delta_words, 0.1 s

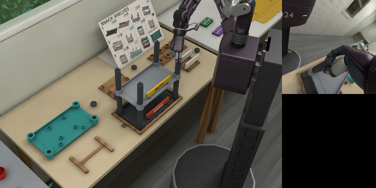R 191 1120 1350, 0 100 0, -21 0 -98, 20, tips 13 22 104, 21 55 105, 6 55 105, -8 36 47, -19 35 43. Base. Camera 1405, 0 71 70, 100 -1 0

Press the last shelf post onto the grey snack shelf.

R right 2 down 10 tipaway 0 close 15t503527489i498484495m499486494r500500500l500500500
